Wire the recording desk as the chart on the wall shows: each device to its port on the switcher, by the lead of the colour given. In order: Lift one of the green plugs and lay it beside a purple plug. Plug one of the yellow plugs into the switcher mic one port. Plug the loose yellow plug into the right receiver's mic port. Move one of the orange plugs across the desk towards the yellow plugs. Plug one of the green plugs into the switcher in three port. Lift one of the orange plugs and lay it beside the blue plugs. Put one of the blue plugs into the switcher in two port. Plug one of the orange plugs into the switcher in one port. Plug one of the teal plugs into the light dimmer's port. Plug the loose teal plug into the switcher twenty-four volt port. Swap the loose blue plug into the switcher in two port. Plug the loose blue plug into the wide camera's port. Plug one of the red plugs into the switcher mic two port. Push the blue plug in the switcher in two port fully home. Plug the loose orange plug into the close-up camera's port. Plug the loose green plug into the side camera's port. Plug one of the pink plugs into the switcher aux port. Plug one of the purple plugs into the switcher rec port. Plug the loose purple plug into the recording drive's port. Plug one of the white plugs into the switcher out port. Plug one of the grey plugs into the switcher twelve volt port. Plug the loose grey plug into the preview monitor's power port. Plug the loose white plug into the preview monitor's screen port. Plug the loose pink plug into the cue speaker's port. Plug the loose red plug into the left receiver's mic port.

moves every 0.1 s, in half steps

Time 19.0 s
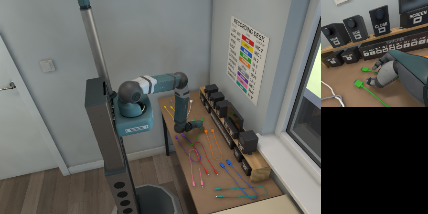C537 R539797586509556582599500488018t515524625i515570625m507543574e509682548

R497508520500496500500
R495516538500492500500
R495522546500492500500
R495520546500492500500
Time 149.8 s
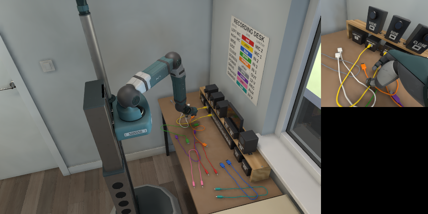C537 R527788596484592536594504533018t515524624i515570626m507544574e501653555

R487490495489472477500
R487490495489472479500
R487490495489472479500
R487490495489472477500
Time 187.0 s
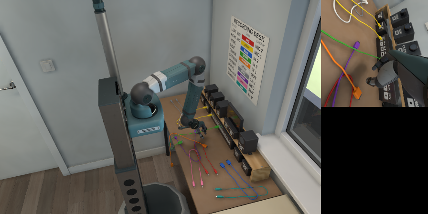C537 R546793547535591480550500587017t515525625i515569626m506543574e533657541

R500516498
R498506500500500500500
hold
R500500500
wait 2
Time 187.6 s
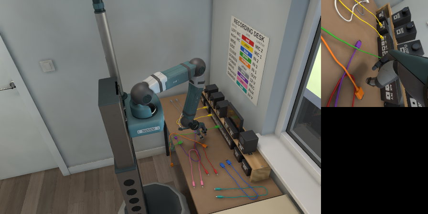C537 R546795547535591480550500586017t515525625i515569626m506543574e533659541

hold
R495500485500504500500
R493500468500506500500
R491498459500508500500
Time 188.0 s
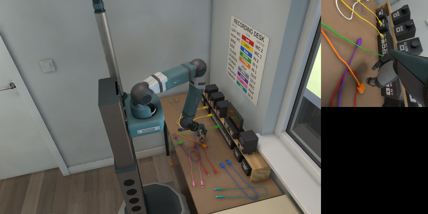C537 R545794542534591479553500585017t515525625i515569626m506543574e534659539

R491498457500510500500
R492498463500508500500
R494500470500506500500
R498500483500504500500
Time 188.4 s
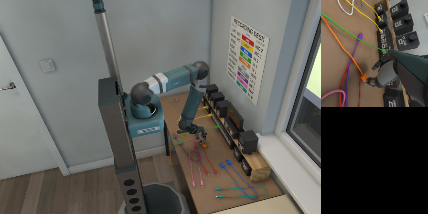C537 R543794536533591477557500582017t515525625i515569626m506543574e536660535

hold
hold
hold
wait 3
R505516495500502500500t500502500i500498500
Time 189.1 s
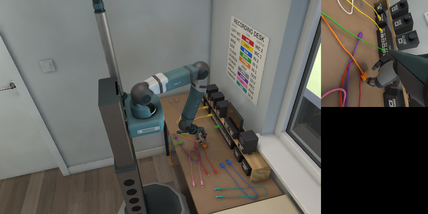C537 R543794535533591477558500582017t515525625i515569626m506543574e537660534

R508532492500504500500
R508534492
R505528495
R503522497
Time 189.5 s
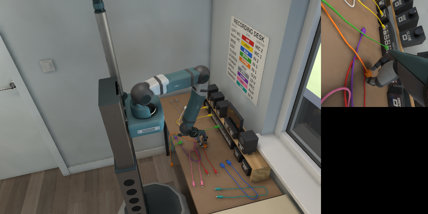C537 R545801534533591476559500580014t515526625i515568626m506543574e538667533

R500518498
R500510500
R500504500
Rt500505500i500493500
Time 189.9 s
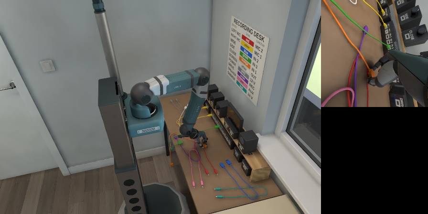C537 R545803534533591476559500580014t515527625i515568626m506543574e538669532

hold
Rt500505500i500493500
Rt501506499i501492499
Rt501507499i501495499
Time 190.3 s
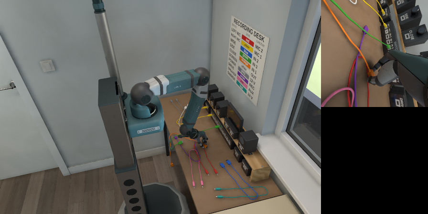C537 R545803534533591476559500580009t514529625i515562626m506543574e538669532

Ri501492498
Rt502514496i502486495m500500498
Rt503520493i504479492m501500497
Rt503521493i504479492
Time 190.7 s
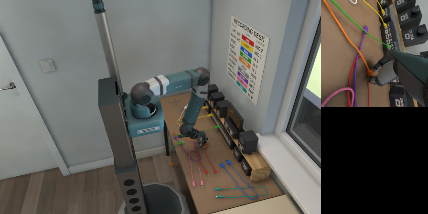C537 R545803533533591476559500580006t514530625i516560626m506543573e538669532

Rm500500497
Rm500500497
Rm500500497
Rm500500497
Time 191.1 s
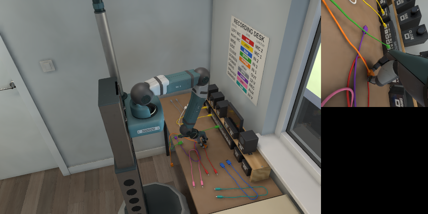C537 R545803534533591476559500580006t514530625i517559626m507543569e538669532

hold
Rm500500497
R498500500
R498478500500502502500m500500497
R500452500499502504500
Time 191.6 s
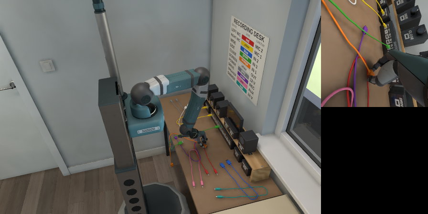C537 R545801534532591476560500580006t513530625i518559626m507543565e538667532

R504428501499504512500t503515496i501485495m500501498
R504416499498508518500t502510498i499490497
R504410499497510522500t503511497i500489496m500501499
R504408499497510522500t503514496i501487495
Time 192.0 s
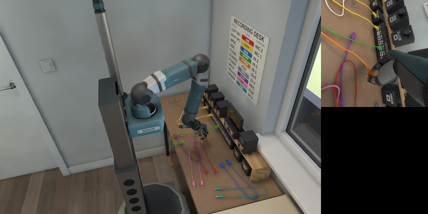C537 R545785534521594473563508577007t514530625i516560626m507544563e536645531

R504408499495510521500t502516496i502485495
R504406499495508521500t501518494i502484494
R504404501495508521500t502520494i503482493
R502404502495508521500t502521493i503480492
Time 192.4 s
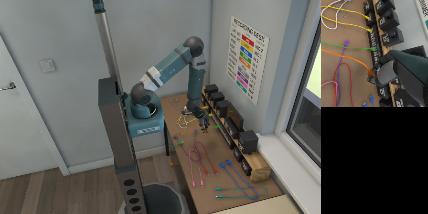C537 R545767533507595470566518573007t513530625i516560626m507545563e526620526

R497402503496508520500i504480492
R494400507496506518500
R492398510496504516500
R489396512495502515500
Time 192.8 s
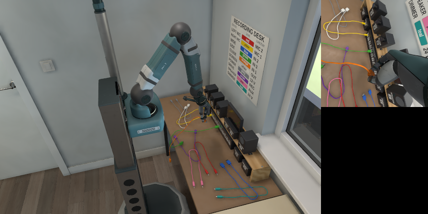C537 R543744535492594467566530569006t512531624i520559626m507545563e510601519

R484396515495500513500
R482394518495498511500
R479394520495496511500t506519494
R479394520495496511500
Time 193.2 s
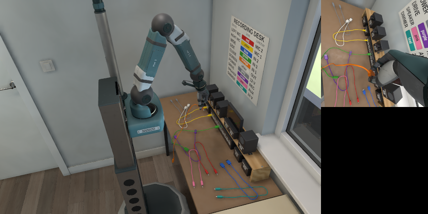C537 R539722538485592465562537569006t511531624i520559626m507545563e490588512

R479394520495496511500
R481394520495496511500t507520494
R479394522495496511500
R479394522496496509500
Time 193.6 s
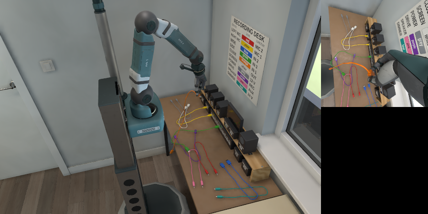C537 R535700541480590461557543570006t512531624i520559626m507545563e474583504

R479394522496496509500
R479394522493496511500
R481394522493496511500
R481394522494496509500
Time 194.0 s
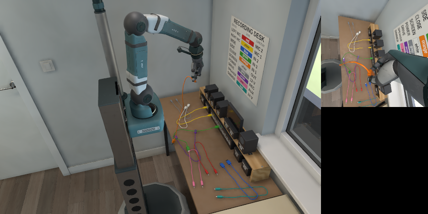C537 R530677545475587458552549570006t513531624i520559626m507545563e464581499

R479396522494496509500
R479394522494496509500t506520493
R479394522494496509500
R479396522494496509500
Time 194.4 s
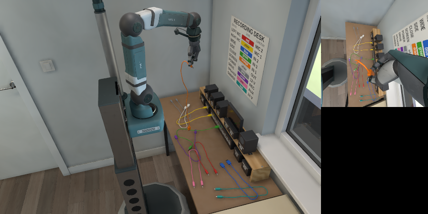C537 R525655549472584454548554569006t514531624i520559626m507545563e461581497

R481404520494494509500
R483414519494496509500
R486434515494498507500
R492454510497498505500
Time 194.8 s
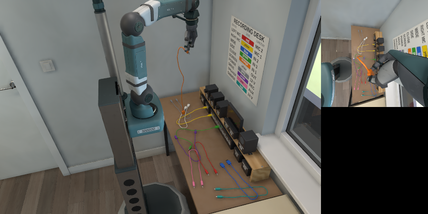C537 R521637553469581450543559568006t514531624i520559626m507545563e462581498

R495476505
Rt505515496i498485495
R502500500500500500500t505510498i497490497m500501500
hold
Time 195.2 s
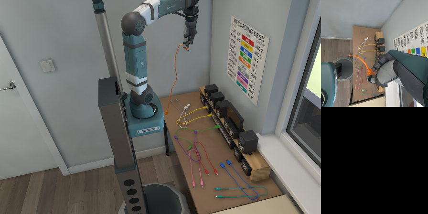C537 R521634553469580449542560568007t517530625i516560626m507545563e463581498

Rt501510497
hold
hold
Rt498510497
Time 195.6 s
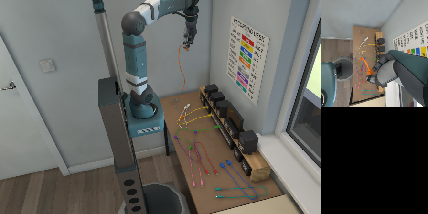C537 R521634553469580449542560568008t518530625i515560626m507545563e463581498

hold
hold
hold
hold
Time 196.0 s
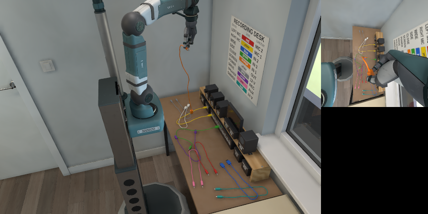C537 R521634553469580449542560568008t516530625i515560626m507545563e463581498

Rt498510497i502488496
hold
hold
hold
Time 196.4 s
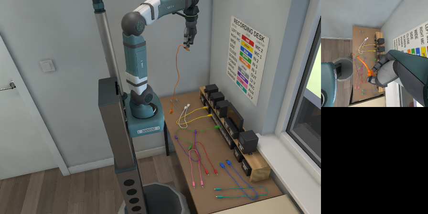C537 R521634553469580449542560568008t514530624i516560626m507545563e463581498

hold
hold
hold
hold
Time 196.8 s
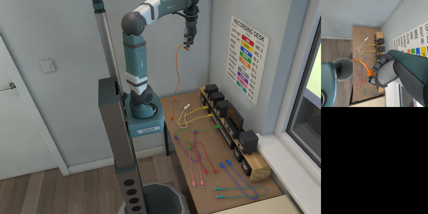C537 R521634553469580449542560568008t513530624i516560626m507545563e463581498

hold
hold
hold
hold
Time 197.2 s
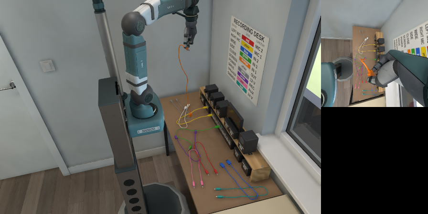C537 R521634553469580449542560568008t513530624i516559626m507545563e463581498

Rt500511498
hold
hold
hold
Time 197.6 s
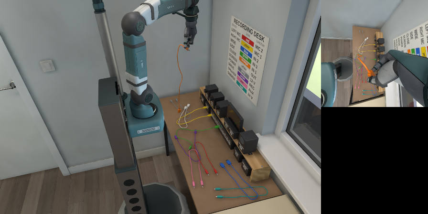C537 R521634553469580449542560568008t512530625i516559626m507545563e463581498

hold
hold
hold
hold
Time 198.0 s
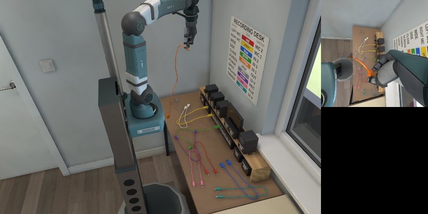C537 R521634553469580449542560568008t512530625i516559626m507545563e463581498

hold
hold
hold
hold
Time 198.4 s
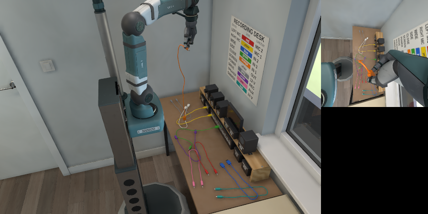C537 R521634553469580449542560568008t512530625i516559626m507545563e463581498

Rt500511497
hold
hold
hold
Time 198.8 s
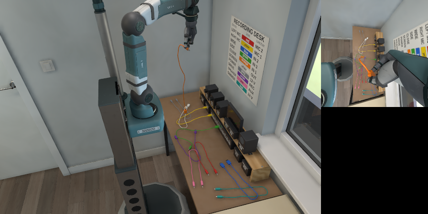C537 R521634553469580449542560568008t511530625i516559626m507545563e463581498

hold
hold
hold
hold
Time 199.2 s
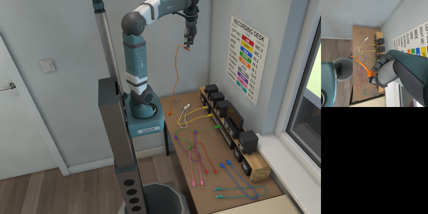C537 R521634553469580449542560568008t511530625i516559626m507545563e463581498

hold
hold
hold
hold
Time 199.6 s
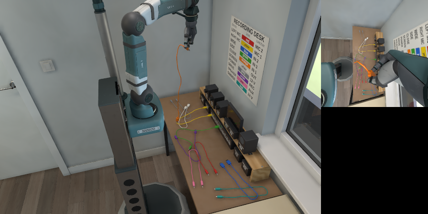C537 R521634553469580449542560568008t510530625i516559626m507545563e463581498

hold
hold
hold
Rt503511497
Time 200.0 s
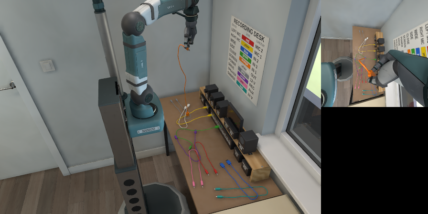C537 R521634553469580449542560568008t510530625i516559626m507545563e463581498

hold
hold
hold
hold
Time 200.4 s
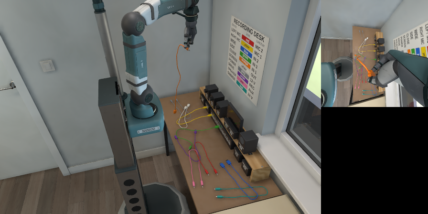C537 R521634553469580449542560568008t511530625i516559626m507545563e463581498

hold
hold
hold
hold
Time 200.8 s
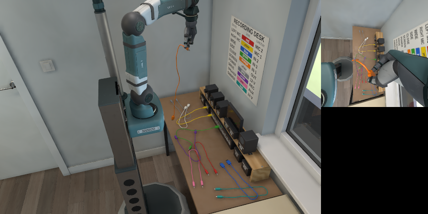C537 R521634553469580449542560568008t511530625i516559626m507545563e463581498

hold
hold
hold
hold
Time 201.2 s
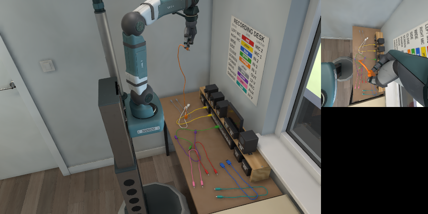C537 R521634553469580449542560568008t511530625i516559626m507545563e463581498

hold
hold
hold
hold
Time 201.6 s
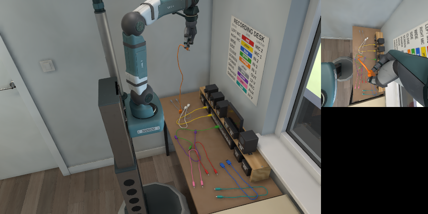C537 R521634553469580449542560568008t511530625i516559626m507545563e463581498

hold
hold
hold
hold
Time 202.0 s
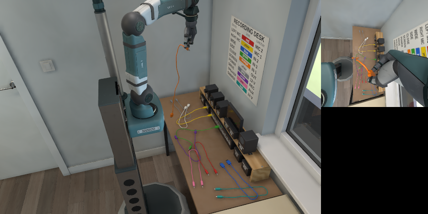C537 R521634553469580449542560568008t511530625i516559626m507545563e463581498

hold
hold
hold
R518514510494510507500
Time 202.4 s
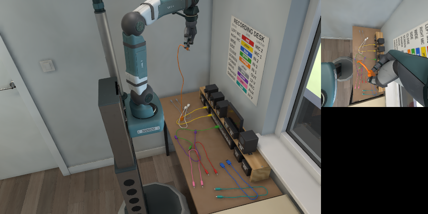C537 R521634553469580449542560568008t511530625i516559626m507545563e463581498

R536530524489518512500
R551544536484524515500
R557548539482528516500
R557550537482528514500
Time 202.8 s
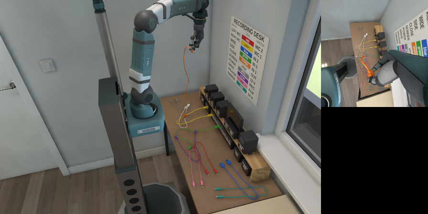C537 R528640559455572447545569557008t512530625i516559626m507545563e477584511

R559552538485524513500t501512497
R559552540488518510500t502514496i503487495
R555550539490512506500t502516496i503485495
R551546538495508503500t503518495i503483494
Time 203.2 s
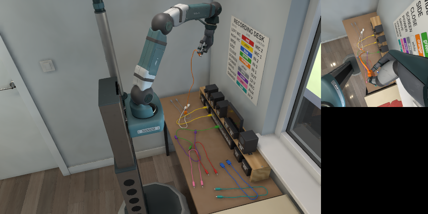C537 R542652568440561448546579540007t511530624i517559626m507545563e493593524

R547542535498504502500t503519494i502482493
R546540533500502500500t504520493i502480492
R544540530
R537532525t504520494
